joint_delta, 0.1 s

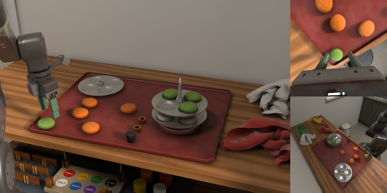R joints -110 42 92 -7 44 62, -35 493 68, 6 8 -99, 81 -59 0, 63. Torso joints 474. Base. Camera 502 -521 702, -19 86 -47, 98 21 -1

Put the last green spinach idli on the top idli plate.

R478515503496484517500 B500500500
